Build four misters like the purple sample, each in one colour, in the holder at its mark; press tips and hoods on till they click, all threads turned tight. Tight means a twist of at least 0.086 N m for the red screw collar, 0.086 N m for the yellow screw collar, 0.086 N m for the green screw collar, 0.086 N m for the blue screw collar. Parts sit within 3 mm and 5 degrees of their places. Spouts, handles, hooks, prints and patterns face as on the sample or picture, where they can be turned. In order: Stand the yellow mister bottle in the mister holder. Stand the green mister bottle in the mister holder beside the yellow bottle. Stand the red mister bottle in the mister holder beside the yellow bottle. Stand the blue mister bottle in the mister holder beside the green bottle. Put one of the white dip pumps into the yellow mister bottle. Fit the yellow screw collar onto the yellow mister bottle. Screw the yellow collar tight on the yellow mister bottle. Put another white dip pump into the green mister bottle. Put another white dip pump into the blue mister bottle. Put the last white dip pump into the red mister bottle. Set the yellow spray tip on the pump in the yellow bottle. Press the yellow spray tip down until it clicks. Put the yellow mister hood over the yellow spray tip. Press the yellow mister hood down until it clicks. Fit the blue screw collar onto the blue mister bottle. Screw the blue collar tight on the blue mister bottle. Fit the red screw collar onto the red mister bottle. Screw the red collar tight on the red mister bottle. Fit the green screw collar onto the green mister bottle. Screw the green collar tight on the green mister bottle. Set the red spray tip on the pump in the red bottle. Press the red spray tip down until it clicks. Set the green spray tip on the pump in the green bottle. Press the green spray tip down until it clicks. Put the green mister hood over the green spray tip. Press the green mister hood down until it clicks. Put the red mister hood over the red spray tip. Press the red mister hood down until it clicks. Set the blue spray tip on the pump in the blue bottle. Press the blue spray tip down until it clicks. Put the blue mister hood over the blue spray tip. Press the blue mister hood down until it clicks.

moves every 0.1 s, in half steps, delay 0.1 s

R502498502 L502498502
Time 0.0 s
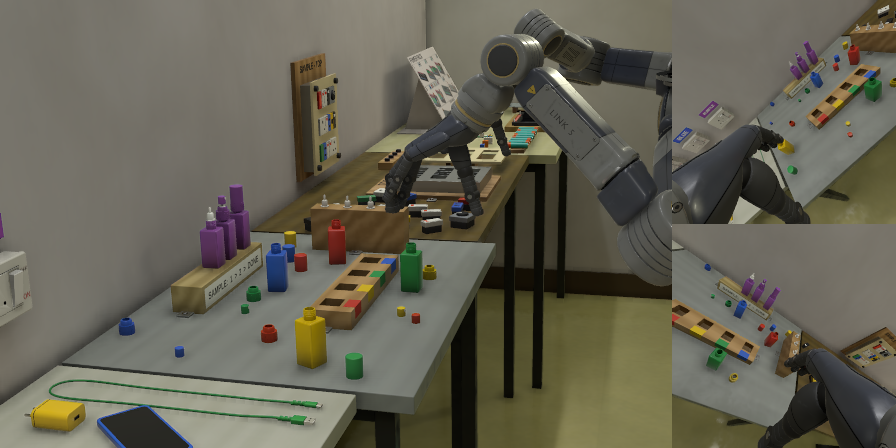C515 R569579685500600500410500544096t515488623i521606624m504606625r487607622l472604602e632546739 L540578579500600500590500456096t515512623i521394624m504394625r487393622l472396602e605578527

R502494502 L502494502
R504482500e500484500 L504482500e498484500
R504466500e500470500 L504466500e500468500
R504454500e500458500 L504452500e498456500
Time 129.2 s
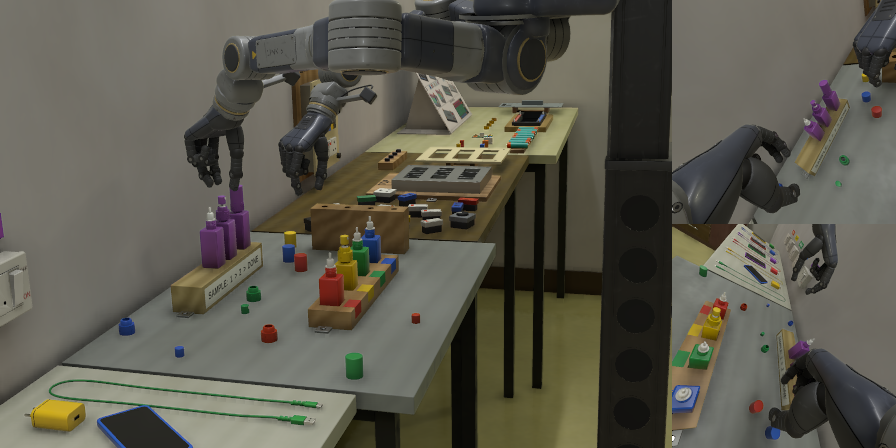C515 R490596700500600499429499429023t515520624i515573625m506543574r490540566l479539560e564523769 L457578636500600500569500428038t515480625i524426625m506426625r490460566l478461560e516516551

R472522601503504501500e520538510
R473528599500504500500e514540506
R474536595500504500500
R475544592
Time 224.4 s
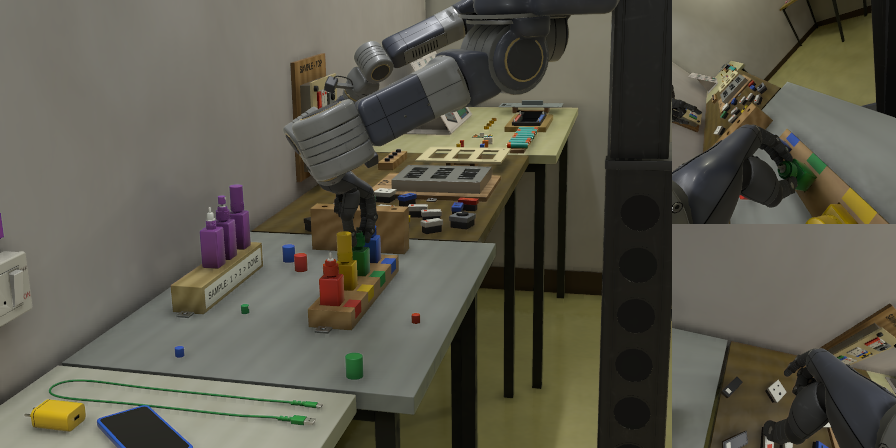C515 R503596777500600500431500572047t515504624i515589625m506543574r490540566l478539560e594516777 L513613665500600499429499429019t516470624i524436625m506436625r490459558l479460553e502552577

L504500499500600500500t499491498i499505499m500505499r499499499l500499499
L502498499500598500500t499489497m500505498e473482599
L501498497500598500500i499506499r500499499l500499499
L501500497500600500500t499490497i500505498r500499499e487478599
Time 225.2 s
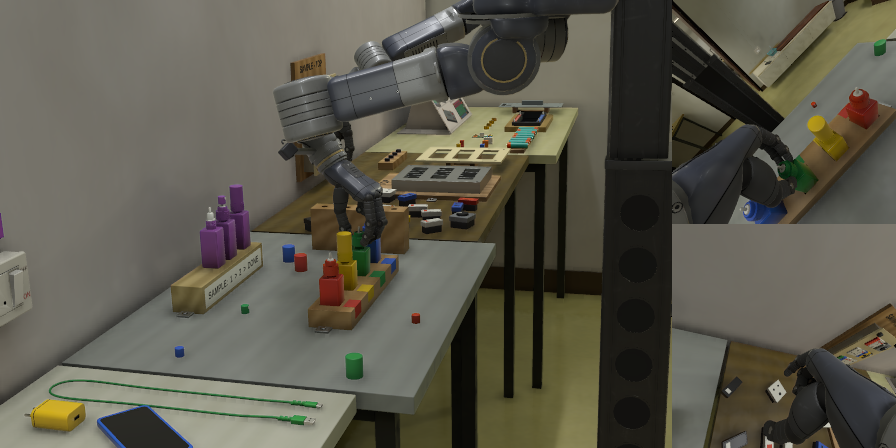C515 R503596777500600500431500572047t515504624i515589625m506543574r490540566l478539560e594516777 L513613666500600500419500559019t515470624i524437625m507436625r490457556l478458551e495545612

L503500497500570500500t500489497i499505499e503458549
L501498497500546500500t499493498i499504499m500504499
hold
L501500496500504500500
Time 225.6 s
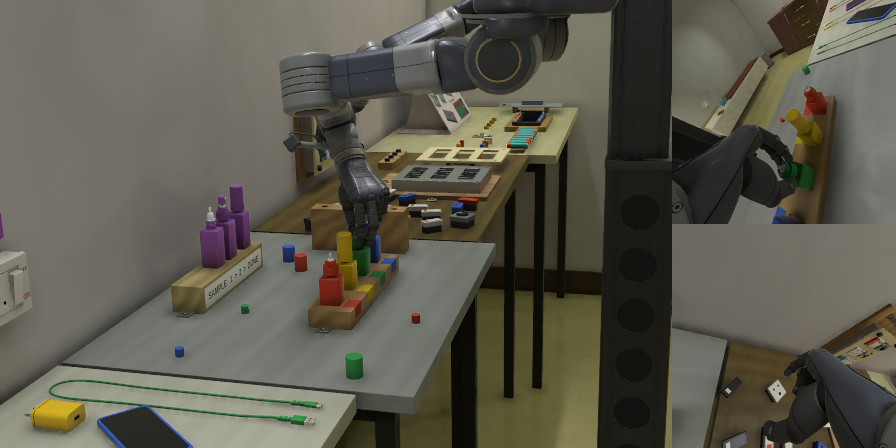C515 R504596777500600500431500572047t515504624i515589625m506543574r490540566l478539560e594516777 L513613666500600499460500592019t515470624i524436625m507436625r490457556l478458551e496538622

hold
hold
hold
L501498497t500495499i500503499m500503499
L501496497500496500500t500499500i500501500m500501500
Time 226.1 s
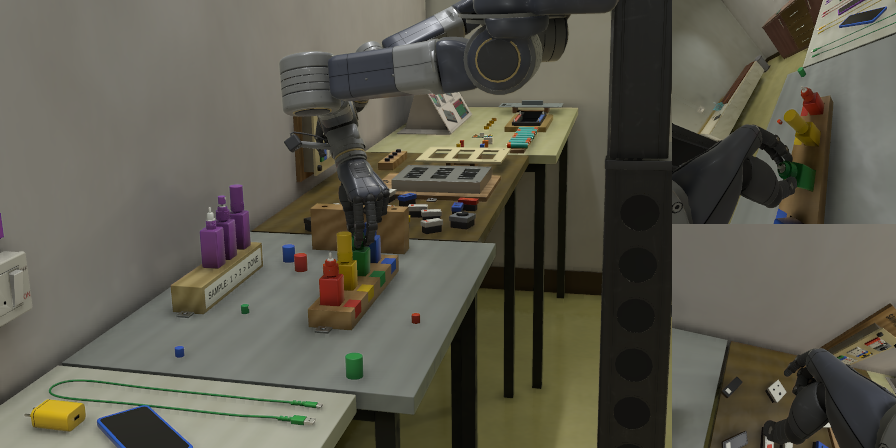C515 R503596777500600500431500572047t515504624i515589625m506543574r490540566l478539560e594516777 L513613666500600499462501593019t515470624i524436625m507436625r490457556l478458551e496538622

L501496497500474500500t500501500i500499500m500499500e498500492
L501498497500450500500t500502500i500497500m500497500
L501500497500426500500t500503500i500496500m500496500
L501500497501410502500t500505500i500495500m500495500r500500501l500500501e493520439
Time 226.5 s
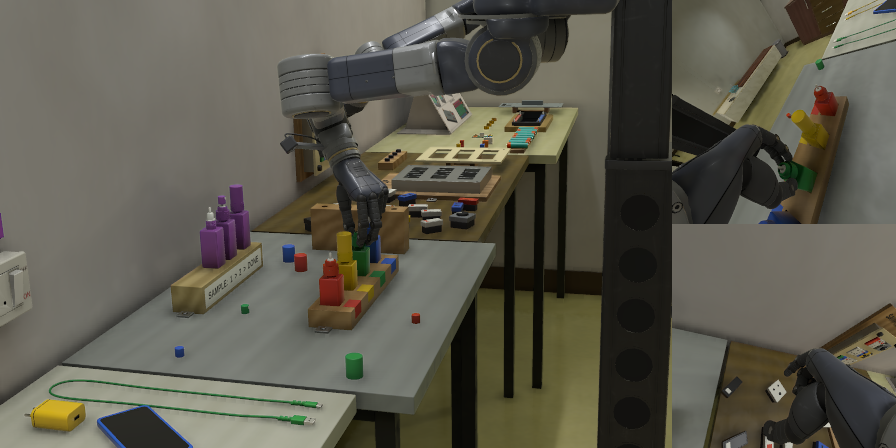C515 R503596777500600499431500572047t515504624i515589625m506543574r490540566l478539560e594516777 L513613666500600499439501579024t515473624i524434625m507433626r490457556l478458551e496539620

L501500496501402502500t500505500i500495500m500495500r500502504e494514428
L501498497502402499500t500504500r500501503l501502505
L501498497502402499500i500498500r500502506l500501503e503518411
L501498497501402502500l501503504
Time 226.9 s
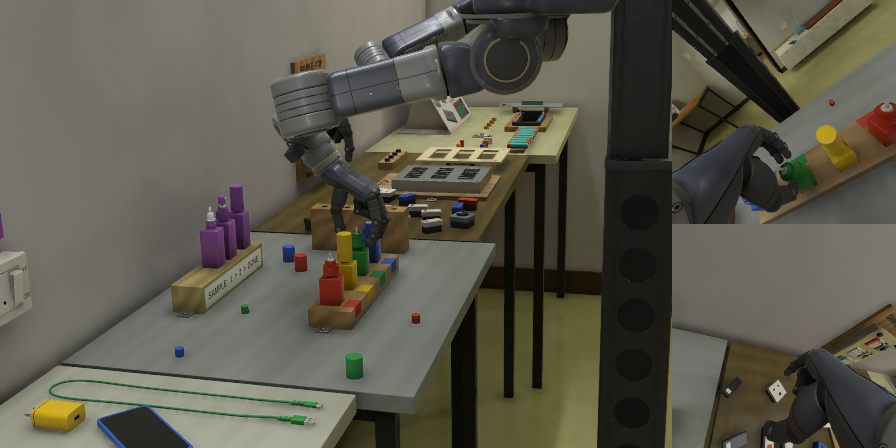C515 R503596777500600500431500572047t515504624i515589625m506543574r490540566l478539560e594516777 L513613666500600499402500518035t515478624i524429625m507428626r490459559l479460554e495544604

L501500497500402500500r500500504l501502503e517512402
L501500497500402500500r500500502
L501500497500402500500r500500502e527500407
L501498497501404502500r500500502l500499501
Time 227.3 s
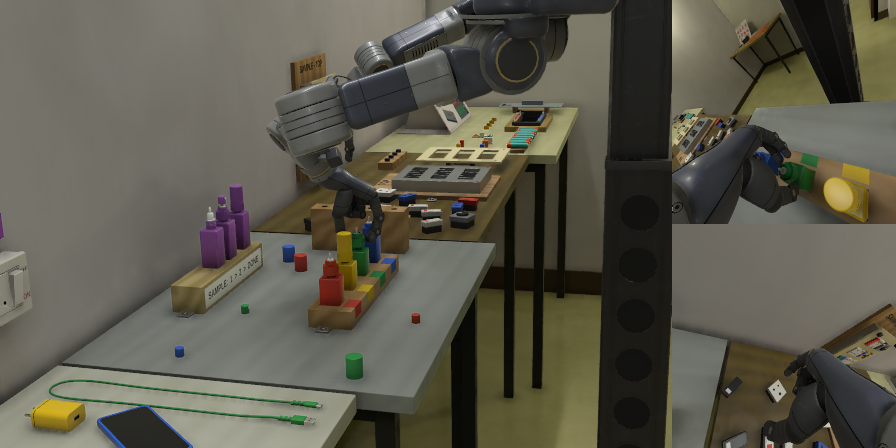C515 R503596777500600500431500572047t515504624i515589625m506543574r490540566l478539560e594516777 L513613666500600499416499446036t515478624i524428625m507428626r490460564l479462558e498546583

L501498497501412502500e522478438
L502498499501418502500l500499501e512456458
L502500499500426500500l500500501e501440477
L502500499502434499500e500456487
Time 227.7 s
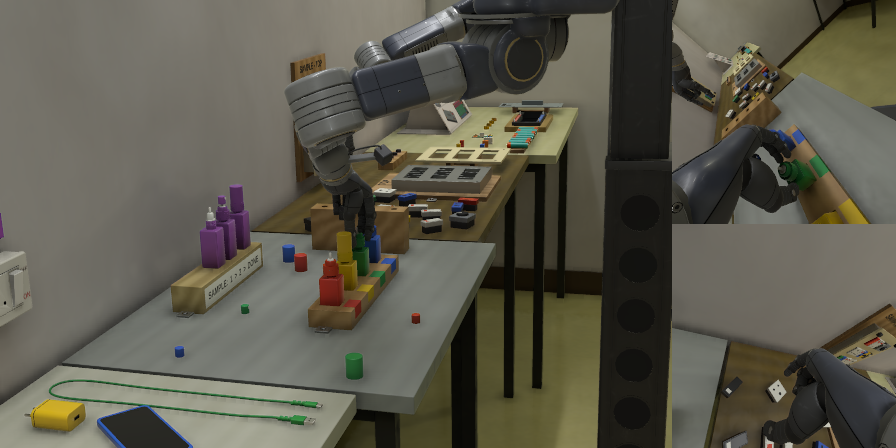C515 R503596777500600500431500572047t515504624i515589625m506543574r490540566l478539560e594516777 L513613665499600498467498406036t515478624i524428625m507428626r490460566l479461559e502540569

L504500499502438499500e514516479
L504498499500438500500e527570473
L502498499500432500500
L500498500501424502500
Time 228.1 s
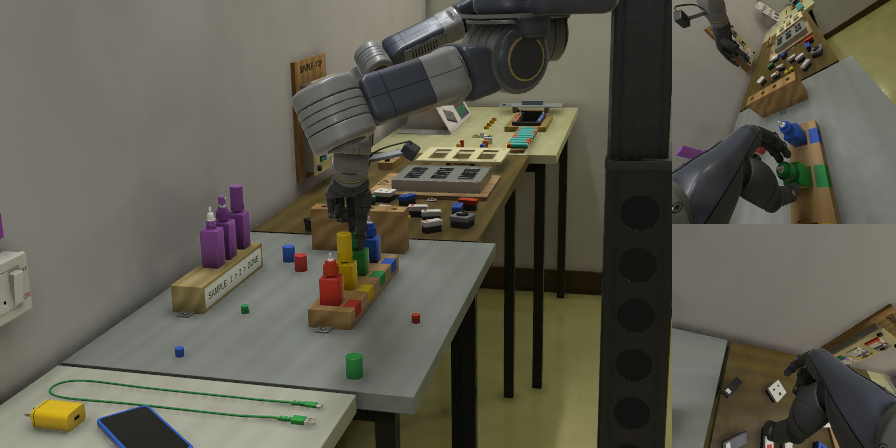C515 R503596777500600500431500572047t515504624i515589625m506543574r490540566l478539560e594516777 L513613665501600498514498401036t515478624i524428625m507428626r490460566l479461559e505542565

L498498501501428502500
L496498501501438502500
L497500499499460503500
L501500497499484503500
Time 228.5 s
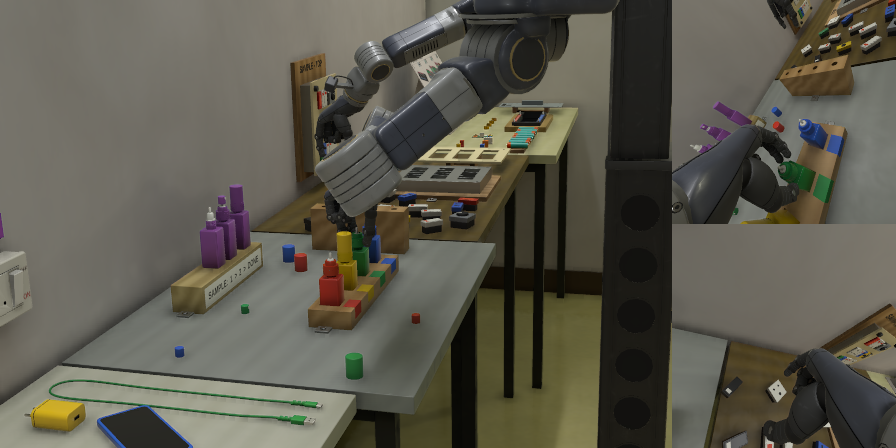C515 R503596777500600500431500572047t515504624i515589625m506543574r490540566l478539560e594516777 L513613666501600500559500419036t515478624i524428625m507428626r490460566l479461559e513563566

L501500497
L501500497500500500500
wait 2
L502500499t500499500i500501500m500502500
L502502499t500491500i500509500m500510500
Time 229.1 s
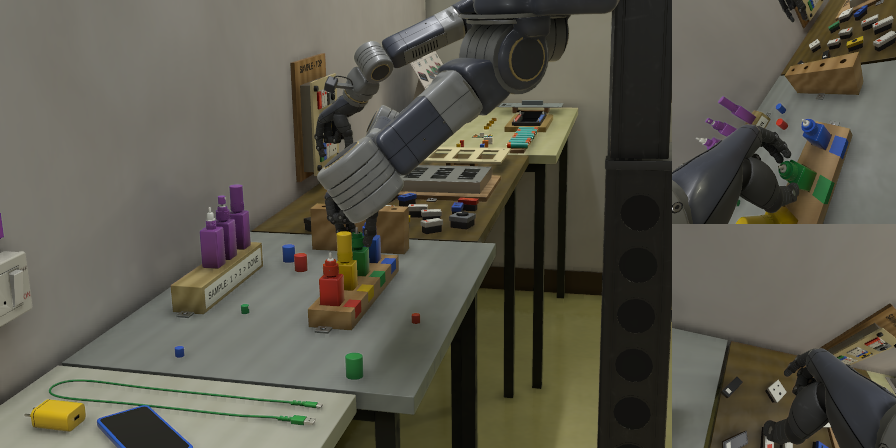C515 R503596777500600500431500572047t515504624i515589625m506543574r490540566l478539560e594516777 L513613665500600499562500421036t515478624i524428625m507428626r490460566l479461559e513565567

L501502497t500497500i500501500m500502499
L501502497t501492498i499504499m500504498r500500499l500499499
Lt500496500i500505500m500506500r499500500l500499500
Lt500497500i500504500m500504500l500500501
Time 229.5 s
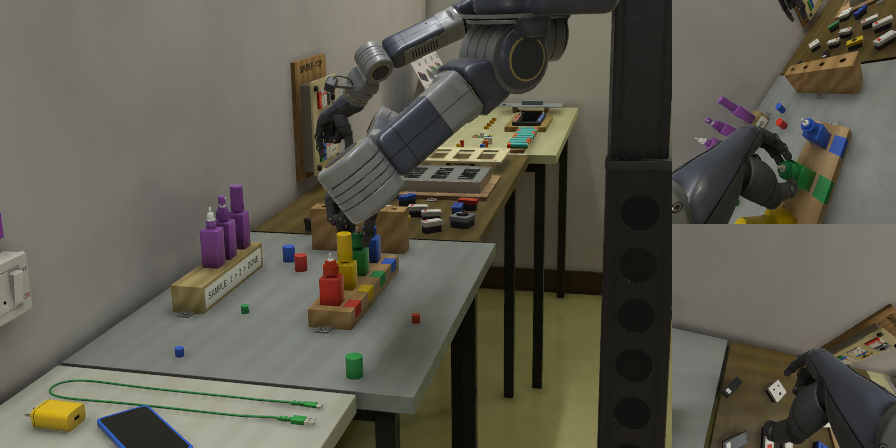C515 R503596777500600500431500572047t515504624i515589625m506543574r490540566l478539560e594516777 L513614665500600499562500421023t515471624i524433625m507433625r490459565l479461559e514565567

L501498497500504500500t500504500i500504500m500498500r500500501
L501500497500526500500t500498499i500501499m500502499
L501500497500548500500t501492498i499503499m499505499r500500498l501500498
L501500497500564500500t501487497i499505498m499507498r500500497
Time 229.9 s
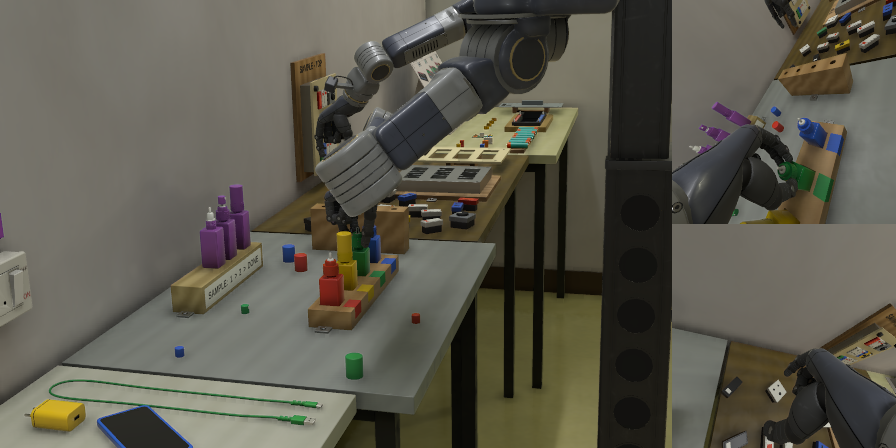C515 R503596777500600500431500572047t515504624i515589625m506543574r490540566l478539560e594516777 L513614665500600499546499411020t516472624i524437625m506436625r490460566l479461559e512559564

L501500497499570498500t500488497i499506499m500506498r500500497l501500497
L501500497499570498500m500507498r500500497l501500497
L500500500502564499500r500500497
L499500498502560499500r500500497l500500498
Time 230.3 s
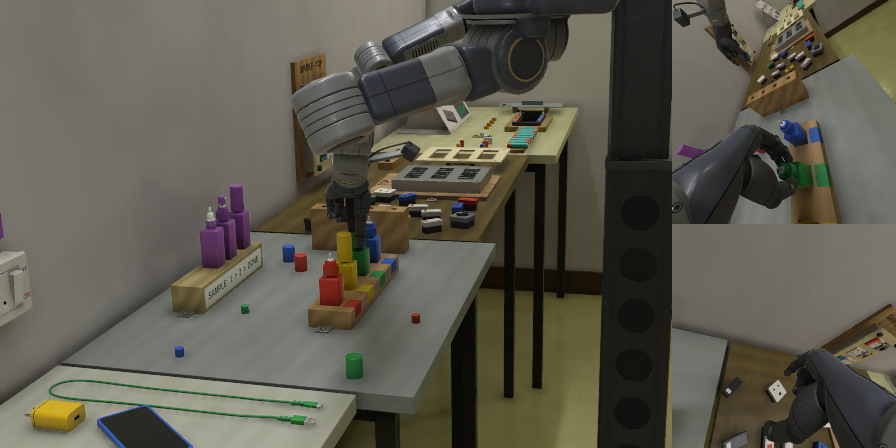C515 R503596777500600500431500572047t515504624i515589625m506543574r490540566l478539560e594516777 L513614665500600498502498400018t516470624i524438625m506436625r490460562l479461556e505542565

L499498498500558500500r500500497l500500498e492504515
L501500497500568500500
L504500499501578497500t499491498i499503499m500505498r500499497l500499498
L504500499501586497500t499492498l500499498
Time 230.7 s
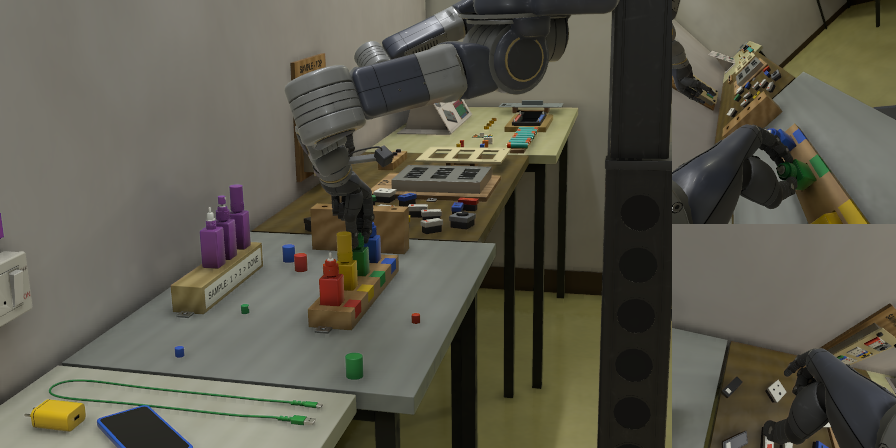C515 R503596777500600500431500572047t515504624i515589625m506543574r490540566l478539560e594516777 L513614665500600499455499411018t516471624i524438625m506436625r490460559l479461554e502540569

L502500499500594500500t499491498e474520571
L502500499500598500500t499489497i500504498m500506497r500499499l500499499
L502498499500600500500i500505498e473498599
L502498499500600500500r499499499l500499499
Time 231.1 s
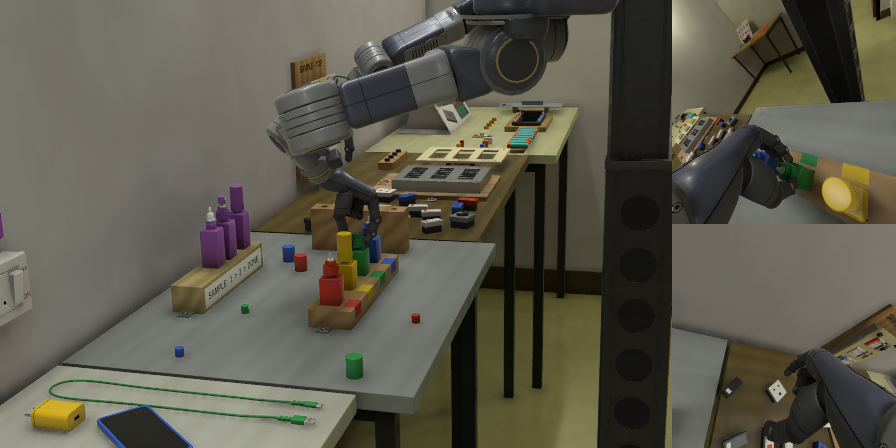C515 R503596777500600500431500572047t515504624i515589625m506543574r490540566l478539560e594516777 L513614665500600499408500461019t515471624i524438625m506436625r490459557l478459552e498545583

L501500497500600500500i499504499r499499499e485486604
L503500497500598500500
L501500497500598500500e498482593
L501500497500600500500
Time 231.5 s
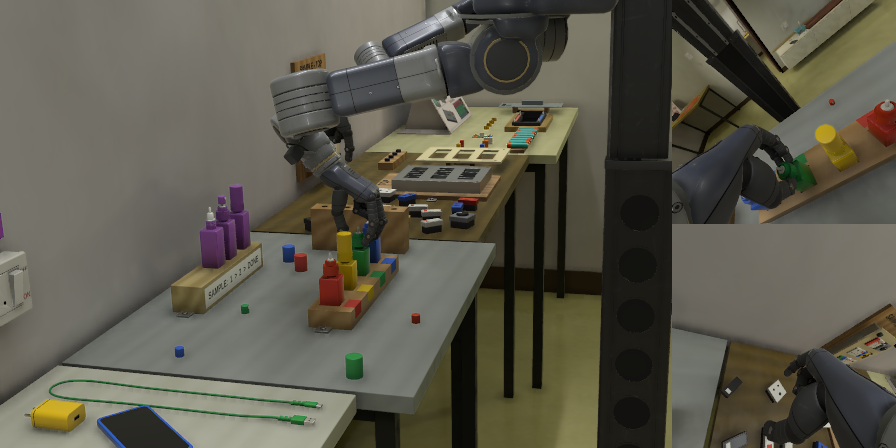C515 R503596777500600500431500572047t515504624i515589625m506543574r490540566l478539560e594516777 L513614666500600500406500535018t515471624i524438625m506436625r490458556l478458551e495543604

L501500497500600500500t499491498i499503499m500506498r500499499e507478575
L501500497500586500500t499490497
L501498497500566500500t500489497i499504499m500507497
L503500497500542500500t500493499i500502500m500505498
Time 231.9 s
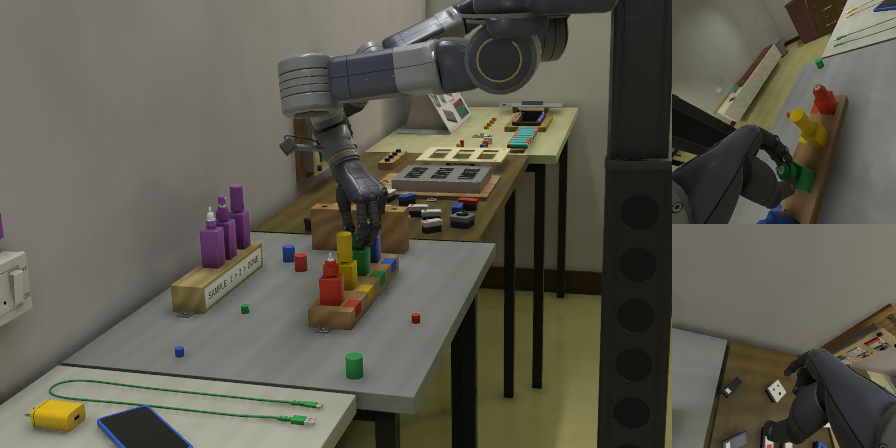C515 R503596777500600500431500572047t515504624i515589625m506543574r490540566l478539560e594516777 L513614666500600499450501586019t515470624i523438625m506436625r490457556l478458551e496539620

L501500497500518500500
hold
L501500497500500500500t499493498
hold
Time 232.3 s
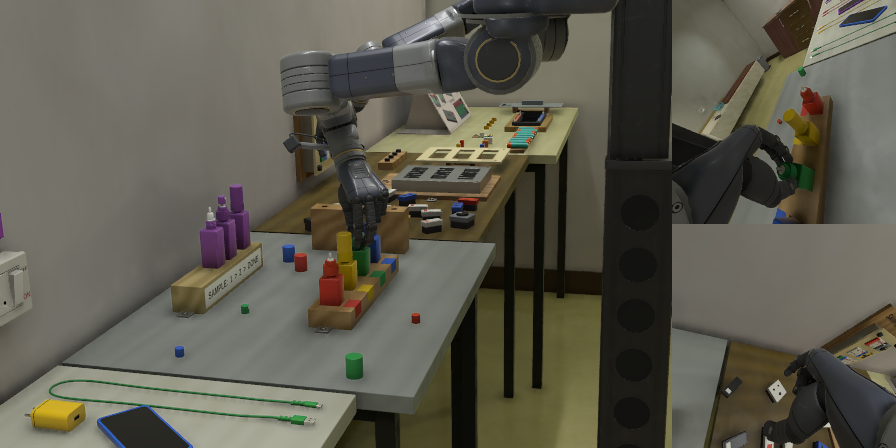C515 R503596777500600500431500572047t515504624i515589625m506543574r490540566l478539560e594516777 L513614666500600499462501592019t515471624i524438625m506436625r490457556l478458551e496538622

L503498497t500496499i500501500m500503499
Lt500500501i499500500m500501500
L501498497500486500500t500502500i500498500m500498500e498494494
L501498497501462502500t500503500i500497500m500497500
L499498498501438502500t500503500i500496500m500496500
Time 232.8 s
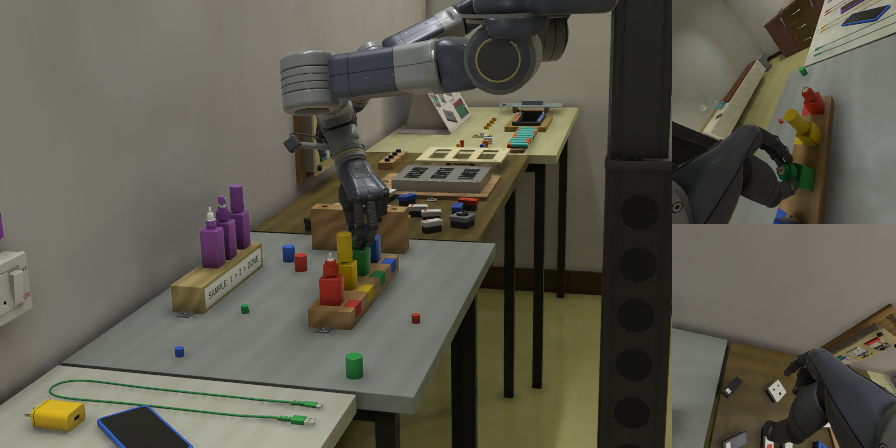C515 R503596777500600500431500572047t515504624i515589625m506543574r490540566l478539560e594516777 L513614666500600499458501591022t515473625i523437625m506435626r490457556l478458551e496538622

L501500496500418500500t500506500i500493500m500494500r500501502l500501501e493520446
L501500496500404500500i500494500r500504503l501503503
L501498497500402500500t500503500r500502506l501502505e496518422
L501498497501402502500i500498500r500501504
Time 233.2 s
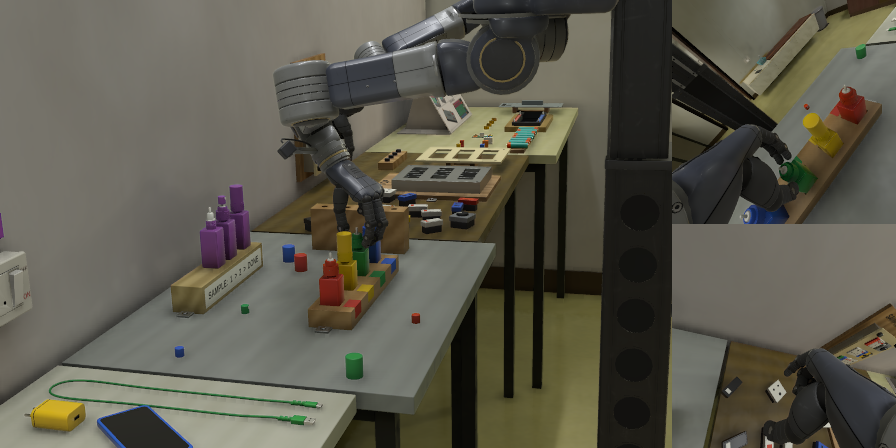C515 R503596777500600500431500572047t515504624i515589625m506543574r490540566l478539560e594516777 L513614665500600499415500552034t515478625i524430625m506429625r490459557l478460552e495542611

L501500497501402502500r500500503e505512410
L501500497502402499500r500500502l500500502
L501498497502402499500r500500502e519506402
L501498497501402502500r500500502l500500502
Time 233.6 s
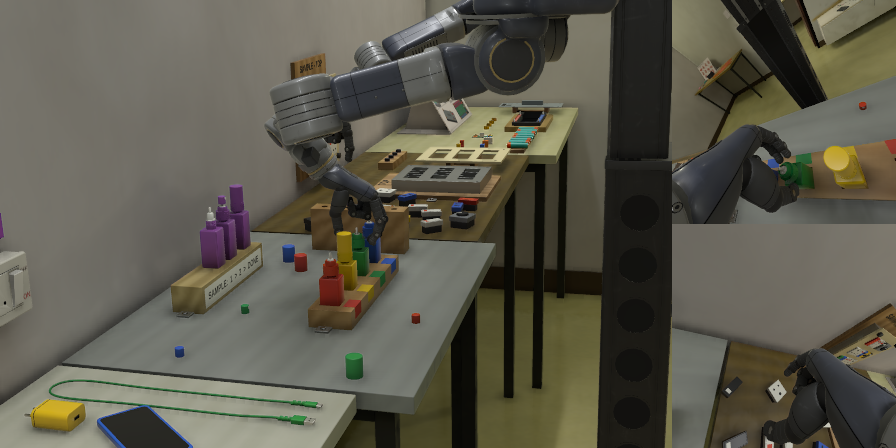C515 R503596777500600499431500572047t515504624i515589625m506543574r490540566l478539560e594516777 L513614665500600499402500480036t515479625i524428625m506428625r490460562l478461556e496545591

L501498497501402502500r500500502e527494414
L502500499500406500500r500500502l501500502
L501500497500416500500r500500502e517468448
L501500497501424502500e505444471
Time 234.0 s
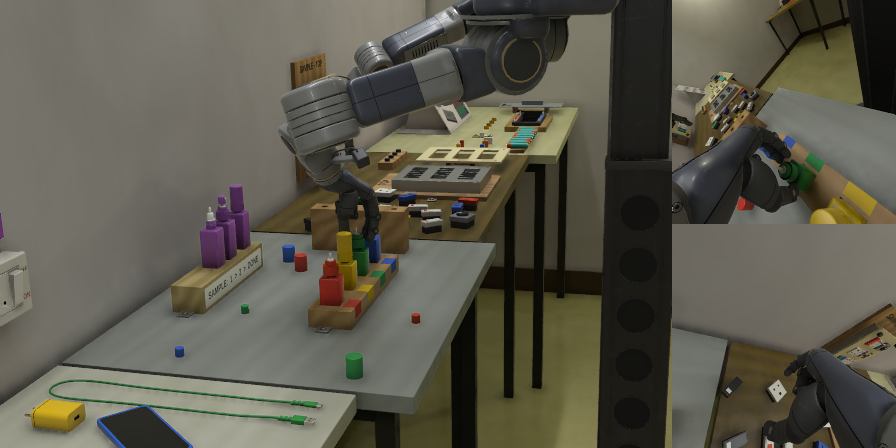C515 R503596777500600500431500572047t515504624i515589625m506543574r490540566l478539560e594516777 L513614665500600499441499419036t515479625i524428625m506428625r490460565l478461559e501543573

L502498499501432502500
L504498501502440499500e501470491
L504498501502444499500e514530479
L504500499500442500500e526578471
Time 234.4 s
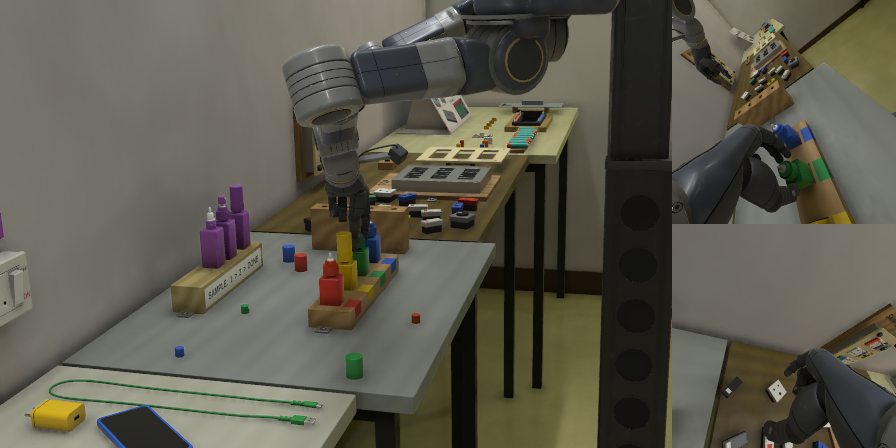C515 R503596777500600500431500572047t515504624i515589625m506543574r490540566l478539560e594516777 L513614665499600499488499401036t515479625i524428625m506428625r490460566l479461559e502533568

L499500498500432500500
L497498499501424502500
L498498501501430502500
L498498501501442502500
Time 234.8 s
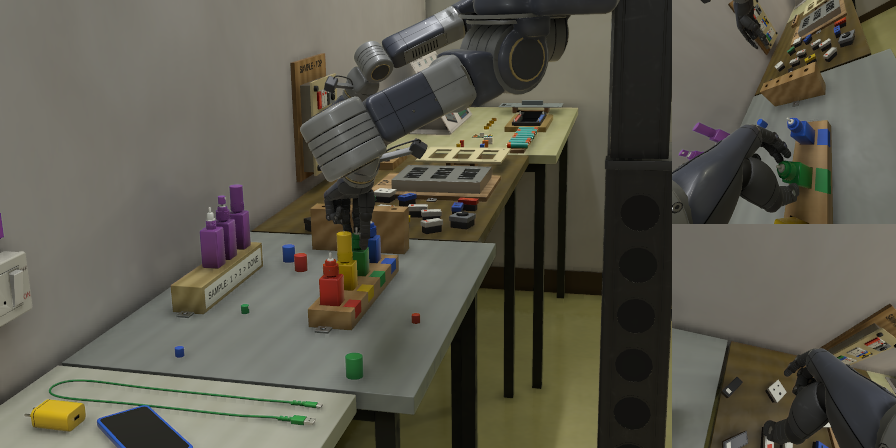C515 R503596777500600500431500572047t515504624i515589625m506543574r490540566l478539560e594516777 L513614665501600499537499407036t515479625i524428625m506428625r490460566l479461559e509553564

L497500499499464503500
hold
L501500497500498500500
hold
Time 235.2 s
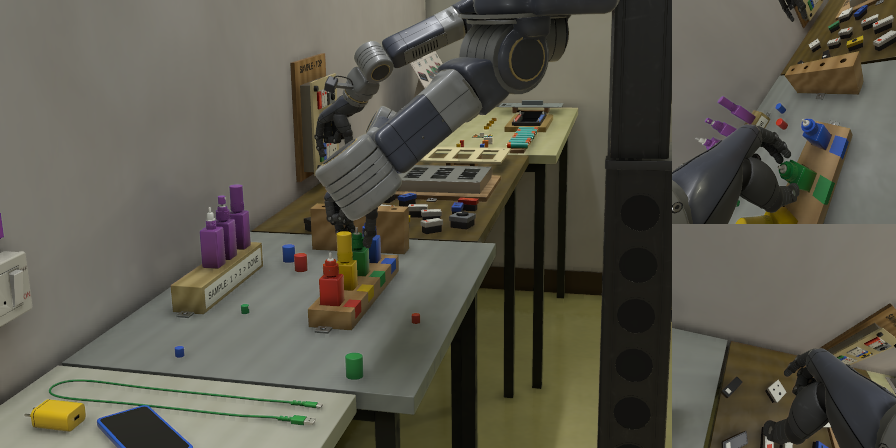C515 R503596777500600500431500572047t515504624i515589625m506543574r490540566l478539560e594516777 L513613666500600499562500421036t515479625i524428625m506428625r490460566l479461559e513564567

hold
hold
L502500499t500492500i500507500m500507500
L502502499t500493500
Lt501491498i500504499m500504498r500500499l500500499
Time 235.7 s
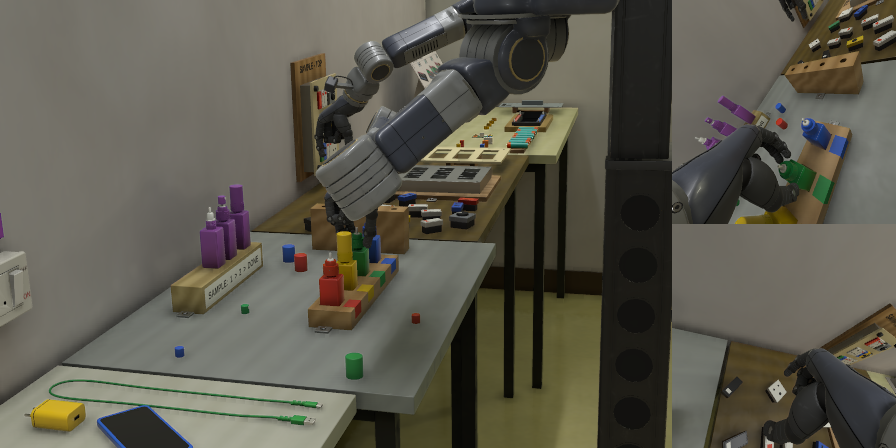C515 R503596777500600500431500572047t515504624i515589625m506543574r490540566l478539560e594516777 L513613665500600499562500421033t515477625i524429625m506430626r490460566l479461559e513564567

Lt500497500i500503500m500503500r500500501l500500501
Lt500497500i500504500m500504500r500500501
L501500497500504500500t500503500m500499500
L501500497500526500500t500498500i500501500m500501500l500500499e488464489
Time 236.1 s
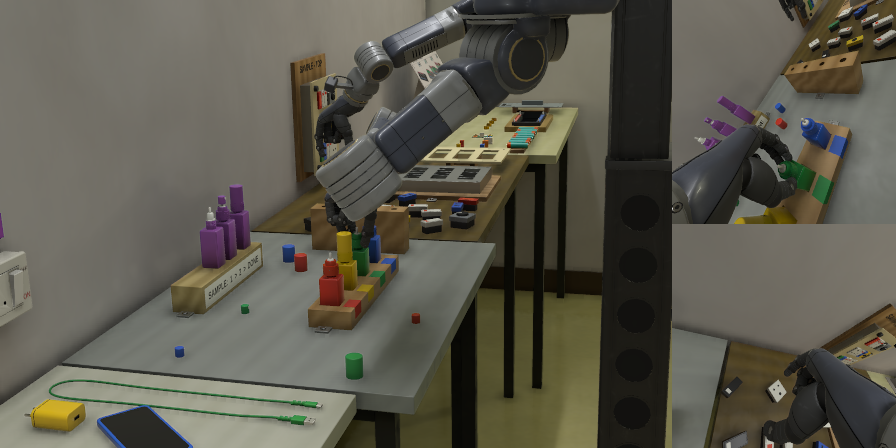C515 R503596777500600500431500572047t515504624i515589625m506543574r490540566l478539560e594516777 L513614665500600499562500421021t515471625i524435625m506435625r490460567l479461560e513565567

L501500497500548500500t501487497i499504499m500506498r500500498l500500498
R501498497 L501500497500564500500t502477493i499508497m499511496r500500497l501500497
L504502499499572498500t503473490i498512496m499513495r500500497
L504500499499570498500t502475490r500500497l501499497
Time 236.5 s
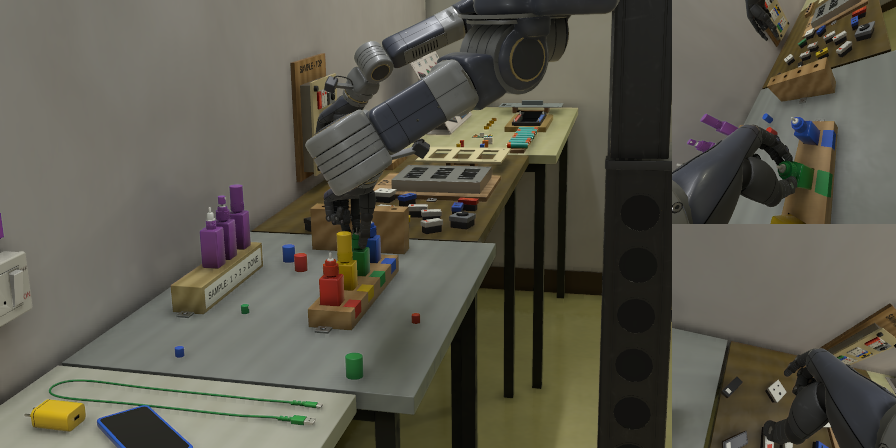C515 R503596777500600500431500572047t515504624i515589625m506543574r490540566l478539560e594516777 L513614665500600499534499406018t515469624i524436625m506436625r490460565l479461558e509552564

L501500497502562499500i498513496m500513495r500500497
L497500499502556499500r500500497l500500498
L500498500500554500500r500500497l500500498e497516509
L502500499500564500500e510580499
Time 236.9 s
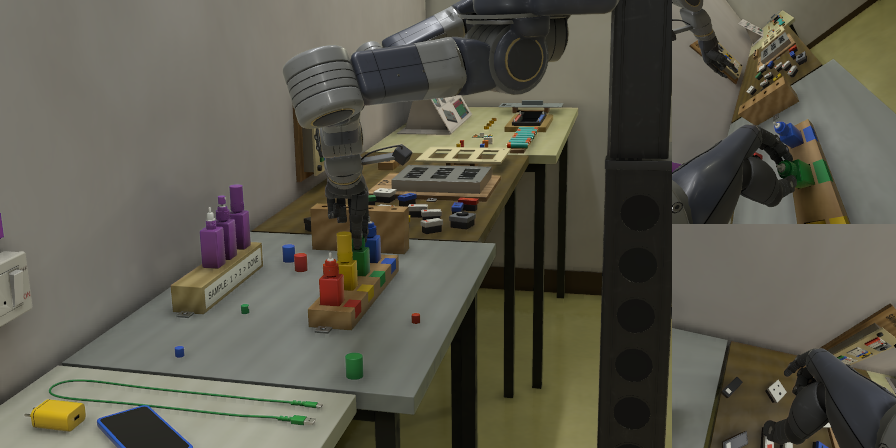C515 R503596777500600500431500572047t515504624i515589625m506543574r490540566l478539560e594516777 L512614665500600499487499401017t516468624i524436625m506436625r490460561l479460555e502532569

L503500497501578497500r500499497l500499498
L503500497501588497500
L503500501500596500500
L503500501500600500500r500499498l500499498e470506589
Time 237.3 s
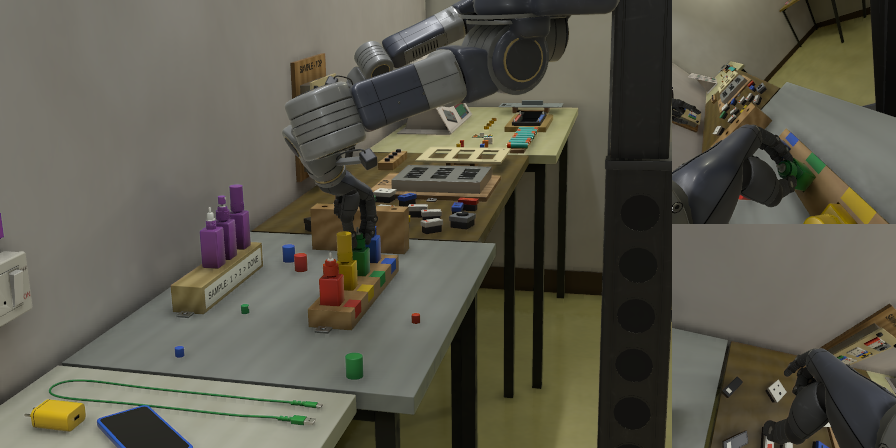C515 R503596776500600500431500572047t515504624i515589625m506543574r490540566l478539560e594516777 L513614665500600499436500423017t516468624i524437625m506436625r490459558l479460553e502546573

L504500499500600500500
L503502497500598500500e477492600
L503502497500598500500r499498499
L501502497500600500500e488472600
